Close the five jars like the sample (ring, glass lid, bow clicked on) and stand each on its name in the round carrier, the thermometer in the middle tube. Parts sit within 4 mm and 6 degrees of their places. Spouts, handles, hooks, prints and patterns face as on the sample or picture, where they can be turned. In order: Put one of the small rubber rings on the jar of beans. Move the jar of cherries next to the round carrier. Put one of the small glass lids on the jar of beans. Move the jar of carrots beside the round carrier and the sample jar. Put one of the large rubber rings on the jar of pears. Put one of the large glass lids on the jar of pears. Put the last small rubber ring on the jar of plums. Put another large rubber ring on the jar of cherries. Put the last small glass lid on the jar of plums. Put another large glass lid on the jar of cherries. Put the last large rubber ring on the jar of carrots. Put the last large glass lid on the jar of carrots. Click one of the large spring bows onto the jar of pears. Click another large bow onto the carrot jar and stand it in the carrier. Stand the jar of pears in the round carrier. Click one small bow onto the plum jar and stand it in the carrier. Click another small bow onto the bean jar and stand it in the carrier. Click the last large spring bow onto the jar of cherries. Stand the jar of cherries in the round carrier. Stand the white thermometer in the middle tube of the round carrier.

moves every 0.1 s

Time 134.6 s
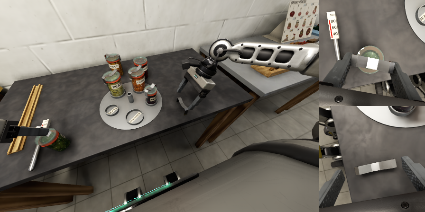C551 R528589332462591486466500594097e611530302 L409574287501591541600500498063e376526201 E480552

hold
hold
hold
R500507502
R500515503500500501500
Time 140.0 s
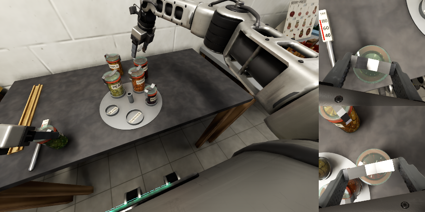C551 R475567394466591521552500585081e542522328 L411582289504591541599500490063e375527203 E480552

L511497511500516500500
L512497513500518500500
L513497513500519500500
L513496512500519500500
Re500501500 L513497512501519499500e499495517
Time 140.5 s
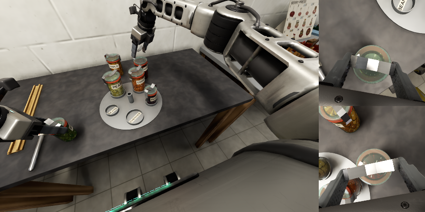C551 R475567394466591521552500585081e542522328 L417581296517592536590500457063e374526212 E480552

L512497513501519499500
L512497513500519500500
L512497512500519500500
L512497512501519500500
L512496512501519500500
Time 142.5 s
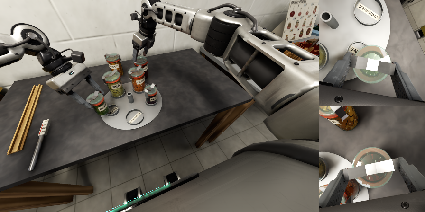C551 R476573394465591521552500585081e543525329 L442578322539591487468500405063e390526262 E480552

R500519500 L510499511500518500500
R499517500 L510500511500518500500
R499516500 L509501510500517500500
R498514501 L506503508500513500500
R498516501 L504503506500508499500
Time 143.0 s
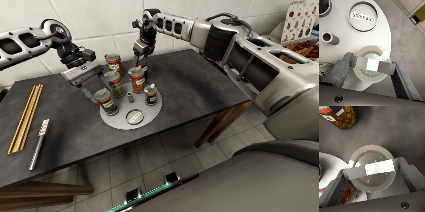C551 R475579395464591522552500585081e543528329 L446578327534591476443500418063e400527274 E480552

R498516501
hold
hold
R499508501
R499501500
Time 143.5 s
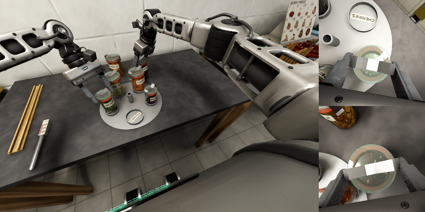C551 R475579394464591522552500585081e543528329 L447579327534591475441500419063e401527274 E480552

R500494500
R501488499
R501487499
hold
R500497500500500500500
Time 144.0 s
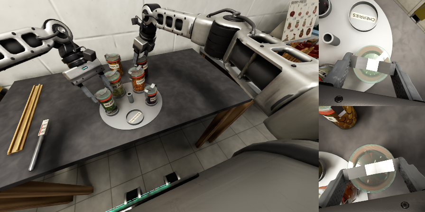C551 R476576394465591521552500585081e544527329 L447579327534591475441500419063e401527274 E480552

hold
hold
L500505499500500501500
L499511500
L500513500
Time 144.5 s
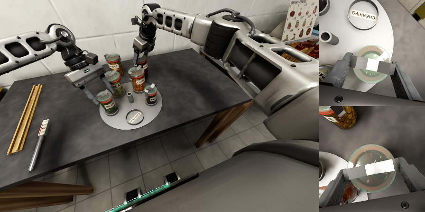C551 R476576394465591521552500585081e543527329 L447581327533591475441500419063e401528274 E480552

L500511500500501500500e502502502
L500509499
L500507499
L500505499
hold
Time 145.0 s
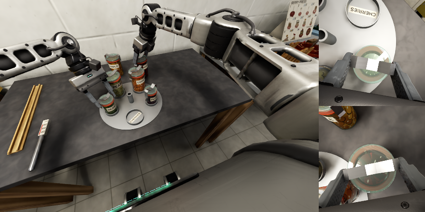C551 R476576394465591521552500585081e543527329 L447586327533591475440500420063e402530274 E480552

hold
L500500500500500500512
hold
hold
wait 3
R500485499 L499487499
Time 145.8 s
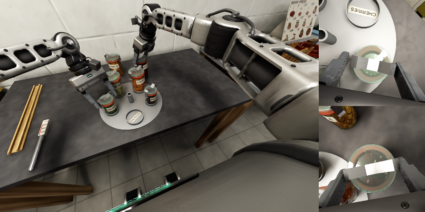C551 R476576394465591521552500585081e543527329 L447586327533591475440500420075e402530274 E480552

R500470498 L498474499500498501500
R500455496 L494469499502493502500
R500446494 L490473498503488504500
R500442493 L486484498503485505500
R500446488 L485494497503484505467
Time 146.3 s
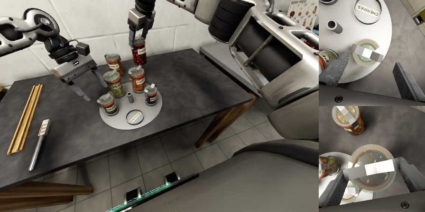C551 R476550391465591521552500585081e543515328 L442574327531594485456500410073e397523270 E480552

R499459474500501501500 L484500497502483506500
R499473460500502501500 L484501497502482507500
R500486451 L484501497502483507500
R499494447500502500500e531491497 L483502496502483506500
R498499445500502500500e526492496 L483504497501483506500
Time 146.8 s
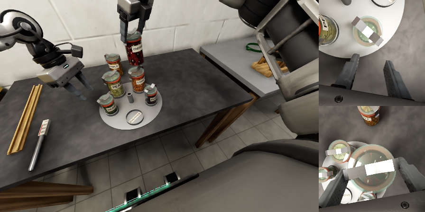C551 R475541368466591523555500584081e556508327 L433574325523597497488500401042e390520262 E480552

R499500444500502501500e521493496 L483505496500483507500e493493490
R499501445e517493496 L483505496500483507500
R499503446500502501500 L483505496500482507500
R498509447500502500500 L483506496499482507500
R498517450500502500500 L483506496499483507500
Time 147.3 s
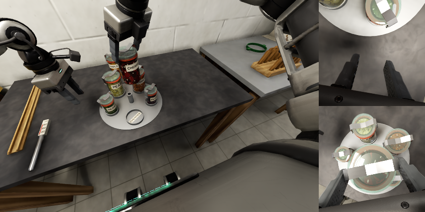C551 R474543341466591525558500582081e564504325 L424577324511599502518500402042e387517258 E480552

R499527455 L483505495498483507500
R499535461499501501500 L483505495498483506500
R499541469 L483505495498483506500
R499543475500501500500 L483506494497483506500
R500536482 L483505494496483506500
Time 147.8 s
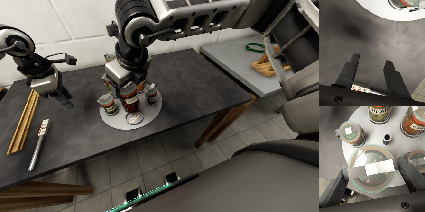C551 R473565321466591525560500580081e562510327 L414580320498600498551499414042e386517256 E480552

R500525488e493508502 L483505494496483506500
R500512494e497503501 L484505494496483506500
Re499500500 L484505494496482505500
L484505494495483505500
L484506493495483505500
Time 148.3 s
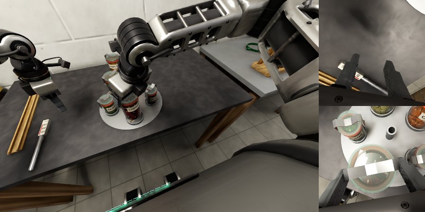C551 R473570319466591525560500580081e560513328 L405583317490599488576500435042e387517257 E480552

L485505494495483504500
L485505494494483504500
L485505493494483504500
L485505493494483503500
L485505493494483503500
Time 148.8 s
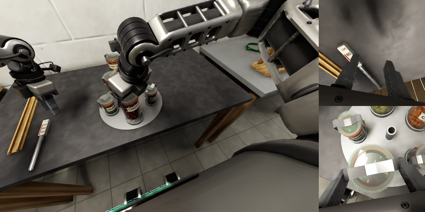C551 R473570319466591525560500580081e560512328 L397586314490596474593500463042e388518259 E480552

L485505494494483502500
L486505494494483502500e504502506
L486504493493482502500
L486504494493482501500
L486505494493483500500
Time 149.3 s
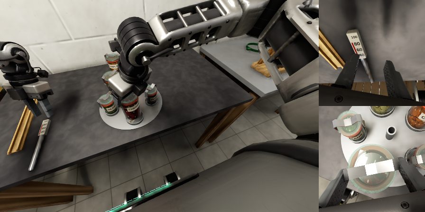C551 R473570319466591525560500580081e560512327 L390588311497592461600500492042e390521262 E480552

L487505493494483500500
L487504493494483500500
L487504494493484500500
L488504495493484499500
L491504496495487499500
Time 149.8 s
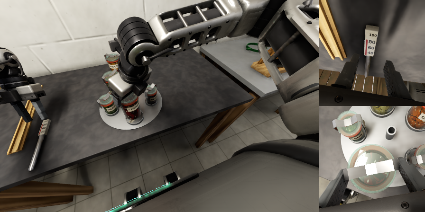C551 R473570319466591525560500580081e560512327 L382591307514586451596500527042e393527266 E480552

L493503497497491499500
L496501498499495500500
hold
L500499500500500500500
hold
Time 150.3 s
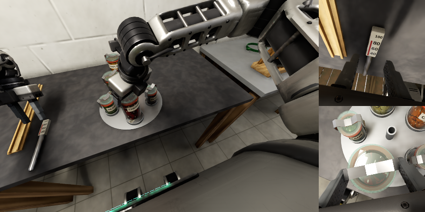C551 R473570319466591525560500580081e560512327 L381592307517585450594500533042e394529268 E480552

hold
hold
hold
R501498499
R501498498
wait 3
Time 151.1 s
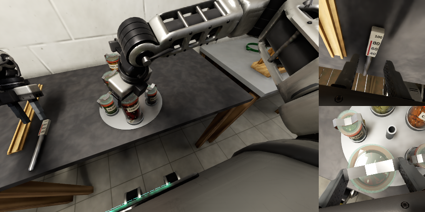C551 R474570319466591525560500580081e560512327 L381592307517585450595500533042e394529268 E480552

R501504500 L499512500500499500500
R502510499500501501500 L499524501
R502512499 L500528502
R501509500 L500523501
R501508500 L500513500
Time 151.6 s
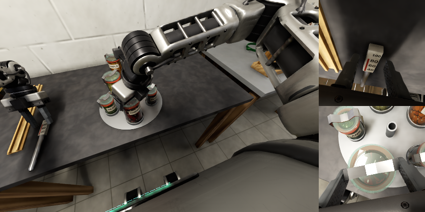C551 R474575318466590525560501580081e560515328 L381601307518585450594500533042e398536271 E480552

R501507500
R501503500 L500500500
R500500500
hold
R500498499 L499500500500499500460
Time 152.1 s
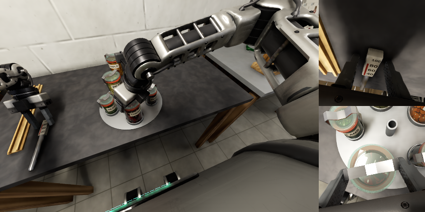C551 R474578319466590525560500580081e560517328 L380603307518585450594500533042e398537271 E480552

L500500500500499500460
L501500500500500500475
hold
hold
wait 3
R500500500501500500512
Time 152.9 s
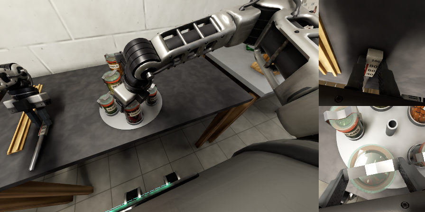C551 R474578319466591525560501580081e560517328 L380603307518585450594500534021e399537271 E480552

hold
hold
hold
hold
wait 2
R501487500 L504487502502499501500
